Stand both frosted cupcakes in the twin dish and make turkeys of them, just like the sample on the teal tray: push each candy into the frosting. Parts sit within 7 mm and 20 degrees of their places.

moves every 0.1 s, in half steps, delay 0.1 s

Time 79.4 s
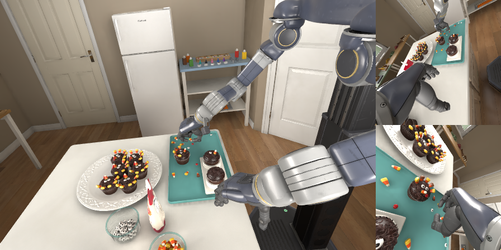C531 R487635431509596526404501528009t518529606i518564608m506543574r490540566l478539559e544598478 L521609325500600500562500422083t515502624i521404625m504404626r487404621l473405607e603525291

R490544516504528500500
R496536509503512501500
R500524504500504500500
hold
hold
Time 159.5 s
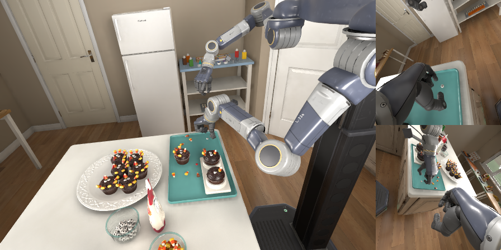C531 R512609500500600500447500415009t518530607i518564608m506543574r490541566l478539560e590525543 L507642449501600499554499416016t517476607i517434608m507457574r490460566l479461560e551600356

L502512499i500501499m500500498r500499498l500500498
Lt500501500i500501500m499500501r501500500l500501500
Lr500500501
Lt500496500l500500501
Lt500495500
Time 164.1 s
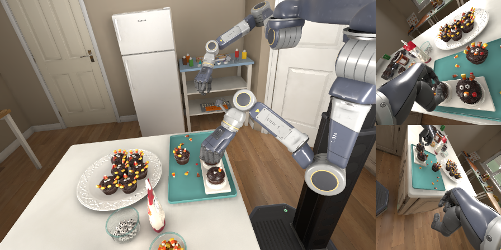C531 R512609500500600500447500415009t518530607i518564608m506543574r490541566l478539560e590525543 L509626383499600499585501553000t518466606i519445608m506457569r490459561l478460555e585613353

L503526485
L503520496
L502510499500500500500
hold
hold
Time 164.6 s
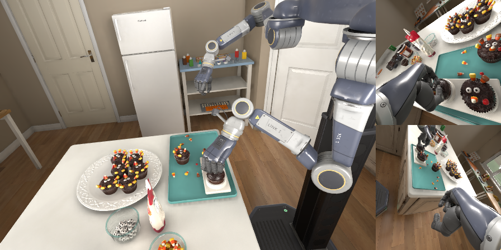C531 R512609500500600500447500415009t518530607i518564608m506543574r490541566l478539560e590525543 L509631381499600499581502559000t518466606i519445608m506457569r490459561l478460555e589614355

hold
hold
hold
L504500498
hold
hold
L501500497
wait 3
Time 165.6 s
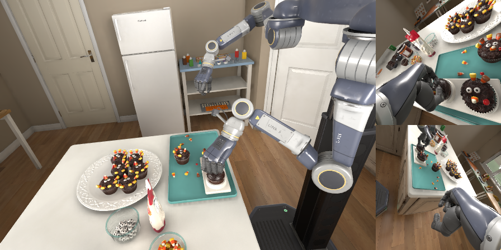C531 R512609500500600500447500415009t518530607i518564608m506543574r490541566l478539560e590525543 L509632380499600499581502559000t518466606i519445608m506457569r490459561l478460555e589614355

hold
Lt500499500i500501500
Lt500501500i500499500
Lt500503500i500498500
Lt500504500i500496500
Lt500505501i499492500m500500502r500500502l500500501
Lt500502500m500500504l500500502
Lm500500504r500501503
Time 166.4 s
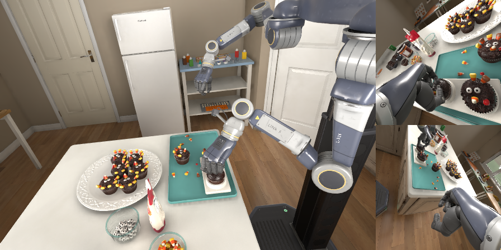C531 R512609500500600500447500415009t518530607i518564608m506543574r490541566l478539560e590525543 L509632380499600499581502559008t518470607i519439608m506457570r490459562l478460556e589614355

Lm500500503r500500502l500500502
L504498498m500500502r500500502
Lr500500502
L504500500l501500501
L504498500
L502490499l500501501e487496489
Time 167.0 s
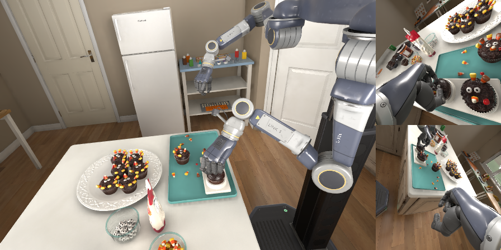C531 R512609500500600500447500415009t518530607i518564608m506543574r490541566l478539560e590525543 L509631381499600499581502559009t518470606i518436608m506457574r490460566l478460558e589614355

L500482496l500501501e479496486
Le486498491
L502496499
hold
hold
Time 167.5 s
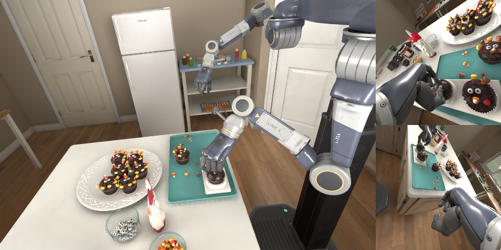C531 R511609500500600500447500415009t518530607i518564608m506543574r490541566l478539560e590525543 L509629380499600499581502559009t518470606i518436608m506457574r490460566l478461560e586613353

L502482499t500504500i499496499
L500460500t499512502i498488500
L493438504t497516507i497480509
L484428513t498518514i498481517
L468432530497500504500t499516516i499487515
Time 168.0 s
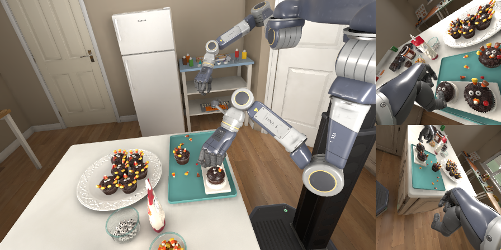C531 R512609500500600500447500415009t518530607i518564608m506543574r490541566l478539560e590525543 L507619381498600498581502559029t516483611i515421614m506457574r490460566l478461560e573610350

L452444543495498507500t502511511e417472539
L443472555494496510500t500504504i500498502e447484564
L439516564494496510500t500501501e467488553
L439556561494498510500i500498500
L451586544496498509500
